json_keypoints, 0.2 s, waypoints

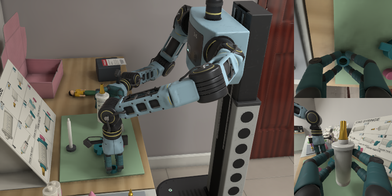R 493 123 123, 58 82 0, 82 -58 1, 36, tips 19 -25 130, 19 26 131, -19 26 131, -19 -26 131. L 483 379 24, -1 0 -100, 3 -100 0, 7, tips 19 12 129, 19 -11 128, -19 -9 129, -19 9 128. Base. Camera 564 1358 851, -16 -85 -50, -98 18 2
{"right": {"points": [423.3, 25.3, 123.4, 469.9, 139.4, 123.0, 515.2, 107.3, 123.3], "thumb": [18.6, -25.3, 130.2], "index": [18.6, 26.4, 131.0], "middle": [-18.6, 26.2, 130.9], "ring": [-18.6, -25.6, 130.6]}, "left": {"points": [484.0, 379.2, 143.9, 483.6, 366.0, 23.9, 482.7, 392.9, 24.0], "thumb": [18.9, 12.1, 129.2], "index": [18.6, -11.0, 128.5], "middle": [-18.6, -9.1, 128.5], "ring": [-18.6, 9.4, 128.4]}, "base": [0.0, 0.0, 0.000]}

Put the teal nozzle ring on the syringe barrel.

{"right": {"points": [423.2, 25.0, 123.5, 475.7, 134.8, 123.2, 509.1, 111.2, 123.4], "thumb": [18.6, 2.8, 119.1], "index": [18.6, -18.3, 104.1], "middle": [-18.6, -18.7, 104.0], "ring": [-18.6, 18.2, 105.9]}, "left": {"points": [484.8, 369.2, 177.8, 484.3, 359.4, 57.8, 483.3, 379.3, 57.8], "thumb": [18.5, 2.7, 125.7], "index": [18.6, 3.1, 122.3], "middle": [-18.6, 3.9, 122.7], "ring": [-18.6, -3.9, 122.6]}, "base": [0.0, -0.1, 0.000]}
